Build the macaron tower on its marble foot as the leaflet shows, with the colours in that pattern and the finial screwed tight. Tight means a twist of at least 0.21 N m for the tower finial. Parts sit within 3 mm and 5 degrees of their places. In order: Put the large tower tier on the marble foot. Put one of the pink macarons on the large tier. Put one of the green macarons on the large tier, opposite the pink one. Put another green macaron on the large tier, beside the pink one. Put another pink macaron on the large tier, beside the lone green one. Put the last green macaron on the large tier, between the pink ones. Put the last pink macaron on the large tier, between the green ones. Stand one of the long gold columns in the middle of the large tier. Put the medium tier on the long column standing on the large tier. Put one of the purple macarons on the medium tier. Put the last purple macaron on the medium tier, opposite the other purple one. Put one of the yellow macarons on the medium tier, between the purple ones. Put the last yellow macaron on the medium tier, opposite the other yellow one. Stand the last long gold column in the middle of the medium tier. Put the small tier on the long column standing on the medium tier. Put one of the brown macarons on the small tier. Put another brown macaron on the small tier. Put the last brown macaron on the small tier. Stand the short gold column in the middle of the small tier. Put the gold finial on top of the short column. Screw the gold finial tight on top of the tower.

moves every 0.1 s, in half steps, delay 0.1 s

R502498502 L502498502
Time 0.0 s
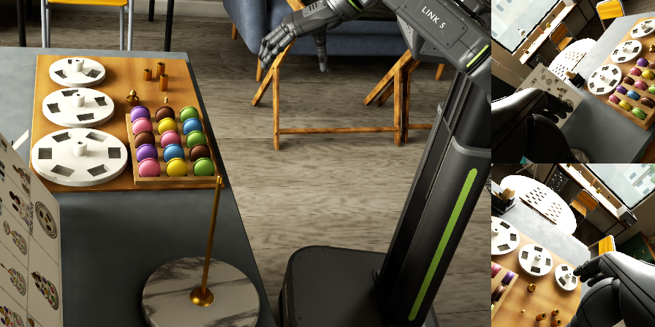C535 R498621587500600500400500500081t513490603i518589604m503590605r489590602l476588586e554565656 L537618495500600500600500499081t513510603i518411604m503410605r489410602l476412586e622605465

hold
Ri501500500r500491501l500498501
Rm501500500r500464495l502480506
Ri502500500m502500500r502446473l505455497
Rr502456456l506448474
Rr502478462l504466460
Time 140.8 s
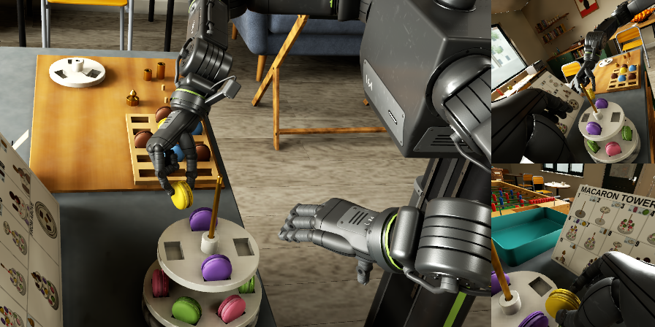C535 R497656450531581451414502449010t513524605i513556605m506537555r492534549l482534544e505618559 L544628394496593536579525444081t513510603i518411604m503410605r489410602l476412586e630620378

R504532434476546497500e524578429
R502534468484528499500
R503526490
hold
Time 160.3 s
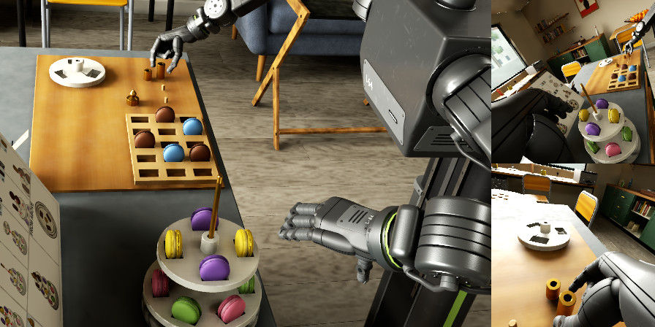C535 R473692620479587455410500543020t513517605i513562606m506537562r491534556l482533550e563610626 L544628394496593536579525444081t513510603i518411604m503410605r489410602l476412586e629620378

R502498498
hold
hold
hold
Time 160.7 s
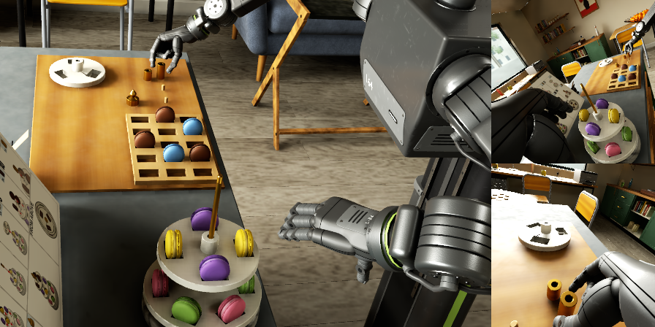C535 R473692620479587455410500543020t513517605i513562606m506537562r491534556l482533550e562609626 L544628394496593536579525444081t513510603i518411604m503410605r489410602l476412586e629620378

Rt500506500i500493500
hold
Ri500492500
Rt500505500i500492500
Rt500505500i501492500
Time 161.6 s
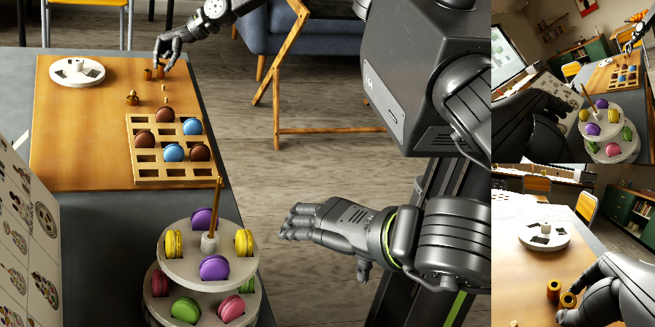C535 R473692620478587455410500543008t513524605i513552607m506537562r491534556l482533550e563609626 L544628394496593536579525444081t513510603i518411604m503410605r489410602l476412586e629620378

R502472498498500500500r500500497
R504446492498494500500m500500497l501500498
R507420478500484500500
R513406447502470498500i501493498m500500497r500500498l500500498
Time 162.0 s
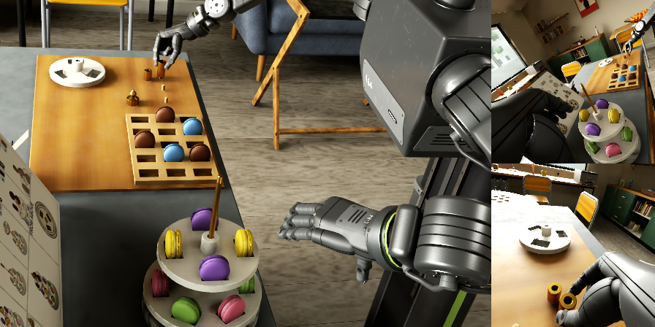C535 R473689619479587455409500542008t512523605i513551606m506537559r492534553l483533548e565609626 L543628395496593536579525444081t513510603i518411604m503410605r489410602l476412586e629620378

R521408407502462498500
R529418374502458496500
R535430352502460496500m500500499r500501498l500501499
R535438340502462496500
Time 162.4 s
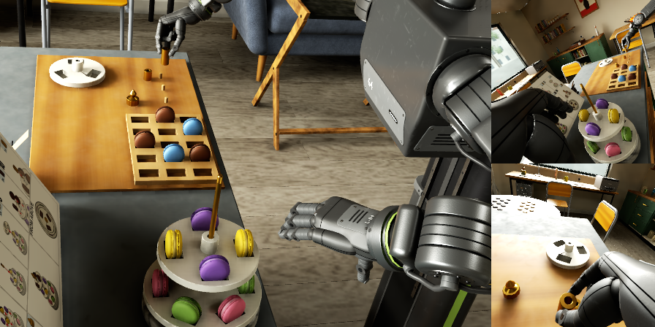C535 R476675608488587453403501526008t513523605i513551606m506537557r492534551l482533546e572607627 L544628395496593536579525444081t513510603i518411604m503410605r489410602l476412586e629620378

R538446336502466496500
R538450334502468496500
R538452332500468496500
R536452332500470498500
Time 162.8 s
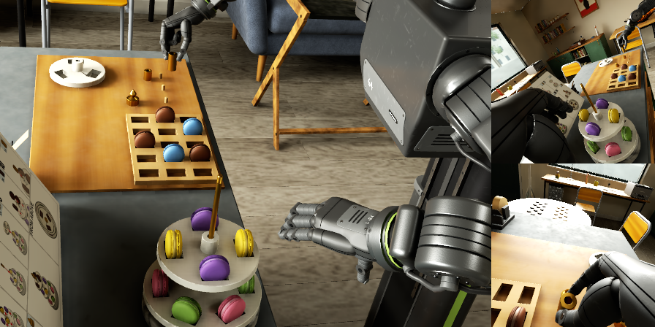C535 R482666583499589454400503507008t513523605i513551606m506537556r492535550l482534545e572605627 L544628394496593536579525444081t513510603i518411604m503410605r489410602l476412586e629620378

R536452332500470498500
R536452332500472498500
R536452332500472498500
R536452334500474500500
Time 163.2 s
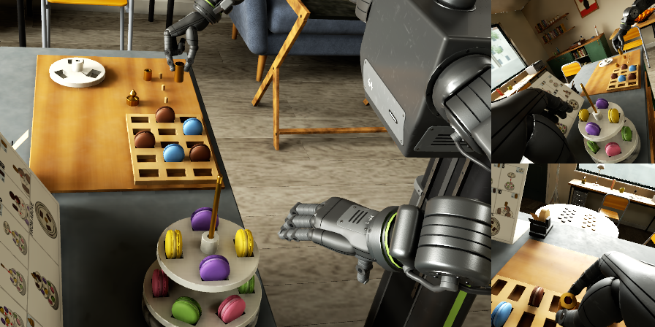C535 R487659556507589455400504491008t513523605i513551606m506537556r492535550l482534545e564605626 L544628394496593536579525444081t513510603i518411604m503410605r489410602l476412586e629620378

R536452334500474500500e384498457 Le500502500
R536450336498474500500
R536448336498474500500
R536448338498476500500
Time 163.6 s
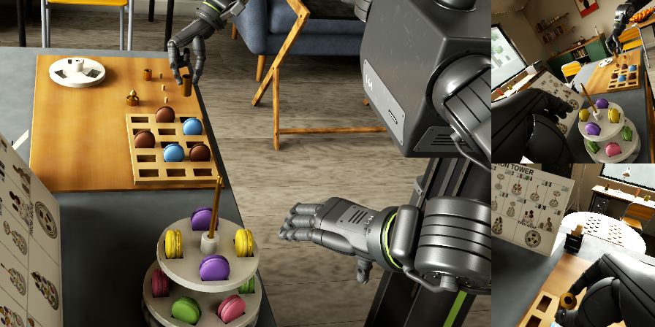C535 R493651529514589457403505477008t513523605i513551606m506537556r492535550l482534545e546606620 L544628394496593536579525444081t513510603i518411604m503410605r489410602l476412586e629620378

R534448338498476500500
R534446338498476500500e377476383
R534444338496474502500e389468373
R534444338496474502500
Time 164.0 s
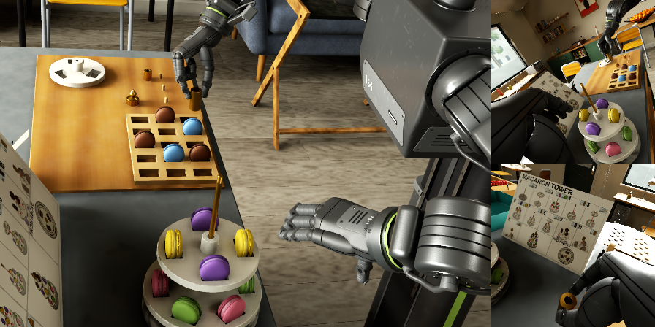C535 R498643503520589459407505464008t513523605i513551606m506537556r492535550l482534545e525603605 L544628394496593536579525444081t513510603i518411604m503410605r489410602l476412586e629620378

R531444340496474502500
R531442340496474502500
R529444339494474502500e443470346
R529444339494472502500e457472349
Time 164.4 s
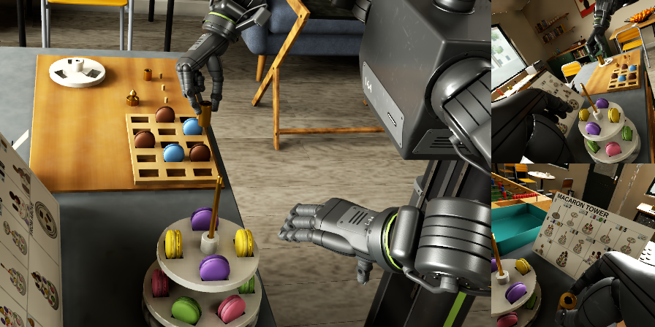C535 R503635477526589462413504451008t513523605i513551606m506537556r492535550l482534545e510598582 L544628394496593536579525444081t513510603i518411604m503410605r489410602l476412586e629621378

R527446339492470502500e471476350
R527452347492468502500e484482357
R522462361492468500500
R516482391492470500500
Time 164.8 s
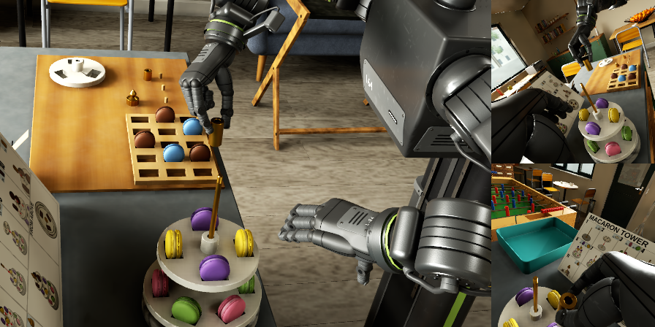C535 R507626451532588464422502437008t513523605i513551606m506537556r492535550l482534545e504594557 L544628394496593536579525444081t513510603i518411604m503410605r489410602l476412586e629620378

R510506426492474500500
R504518460494482502500
hold
hold
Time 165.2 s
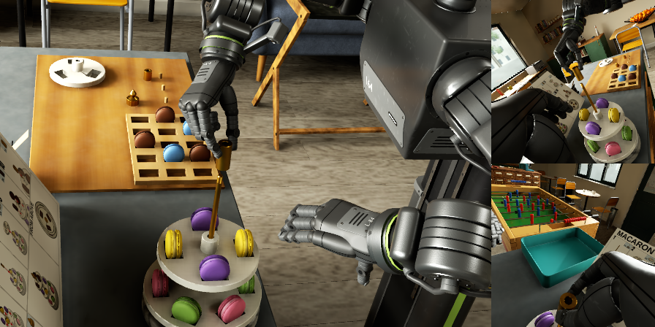C535 R510626436537587467433501426008t513523605i513551606m506537556r492535550l482534545e504596544 L544628394496593536579525444081t513510603i518411604m503410605r489410602l476412586e629621378

hold
hold
hold
hold
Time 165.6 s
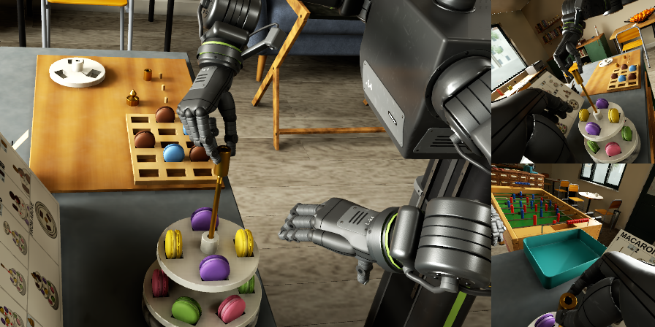C535 R510627435537587467434500425008t513523605i513551606m506537556r492535550l482534545e504597543 L544628394496593536579525444081t513510603i518411604m503410605r489410602l476412586e629621378

R502498506
hold
R502498506
hold
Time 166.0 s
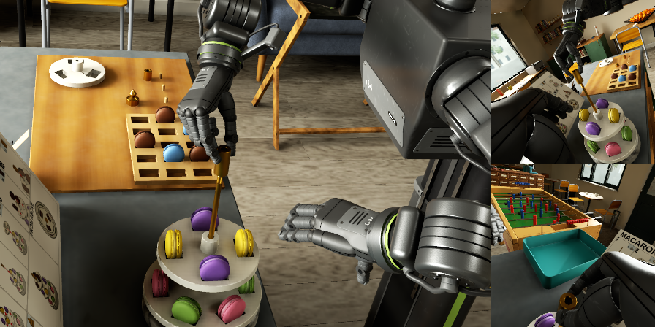C535 R510627435537587467434500425008t513523605i513551606m506537556r492535550l482534545e504597544 L544628394496593536579525444081t513510603i518411604m503410605r489410602l476412586e629621378

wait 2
R502500502
R502502500
R504504498
R504508498502500500500
R502512500
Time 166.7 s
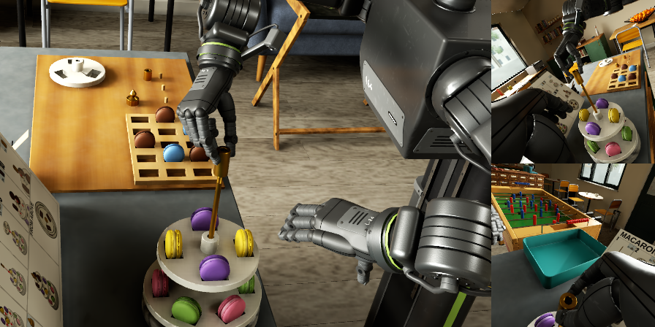C535 R510627435537587467434500425008t513523605i513551606m506537556r492535550l482534545e504597543 L544628394496593536579525444081t513510603i518411604m503410605r489410602l476412586e629621378

R502514502
R502514502
R502512504
R502512504
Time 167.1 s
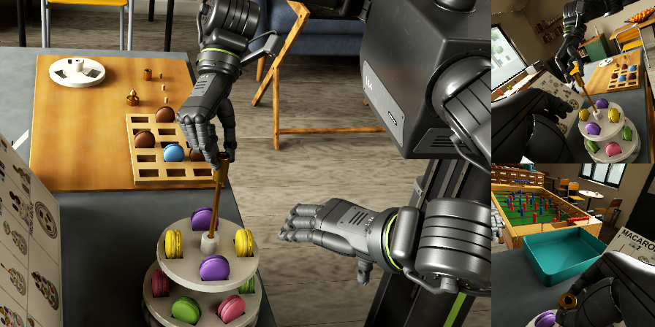C535 R510629435537587467434500425008t513523605i513551606m506537556r492535550l482534545e504598543 L544628394496593536579525444081t513510603i518411604m503410605r489410602l476412586e629621378

R502514504
R504512502
hold
R502494502
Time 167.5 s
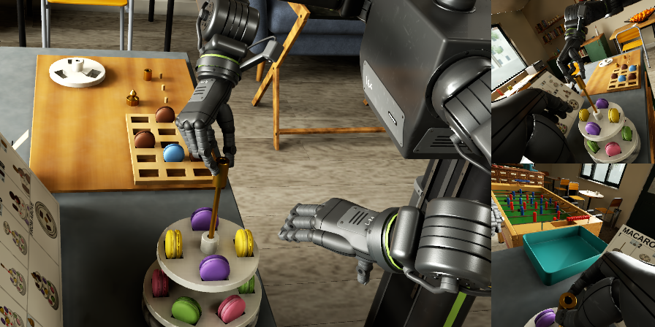C535 R510632435537587468434500425008t513523605i513551606m506537556r492535550l482534545e504599543 L544628394496593536579525444081t513510603i518411604m503410605r489410602l476412586e629621378

hold
hold
hold
hold
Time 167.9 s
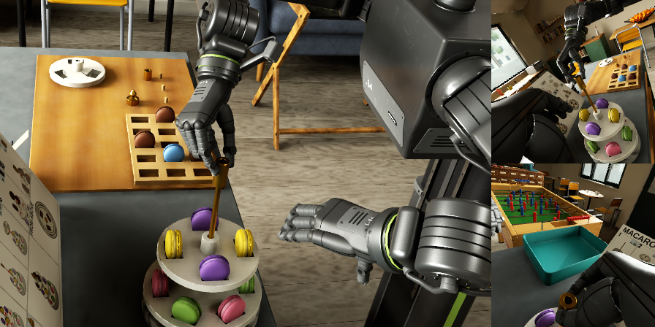C535 R510631435537587468434500425008t513523605i513551606m506537556r492535550l482534545e504599543 L544628394496593536579525444081t513510603i518411604m503410605r489410602l476412586e629621378

hold
R502496502
R502494502t499508498i501494498
hold
R500500504
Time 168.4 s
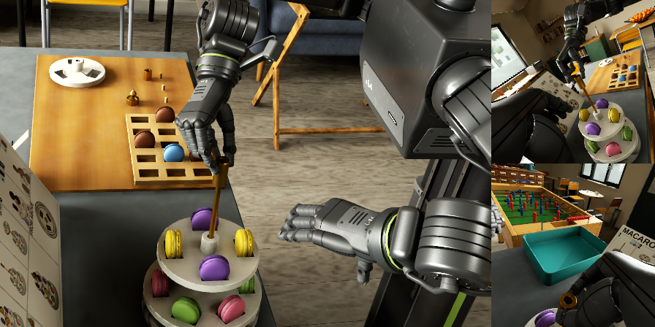C535 R510631435537587468434500425008t513524605i513551606m506537556r492535550l482534545e504599543 L544628394496593536579525444081t513510603i518411604m503410605r489410602l476412586e629621378

R500506504
R500510504
R502510502
R502498502
